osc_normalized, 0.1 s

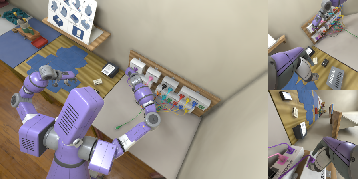R 729 -168 237, 75 -23 -61, 30 95 0, 16, tips 15 25 124, 15 69 125, 6 43 74, -10 40 66. L 459 220 264, 0 -1 -100, -82 57 0, 15, tips 15 -25 124, 15 -68 125, 6 -43 75, -10 -40 67. Base. Camera -29 -278 1251, 51 5 -86, 27 -96 10

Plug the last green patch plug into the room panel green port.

[-0.095, 0.015, 0.067, -0.002, 0.014, -0.007, 0.67, 0.000, 0.000, 0.000, 0.000, 0.000, 0.000, 0.000, 0.000, 0.000, 0.000, 0.000, 0.000, 0.000, 0.000, 0.000, 0.000, 0.000, 0.000, 0.67, 0.000, 0.000, 0.000, 0.000, 0.000, 0.000, 0.000, 0.000, 0.000, 0.000, 0.000, 0.000, 0.000, 0.000, 0.000]
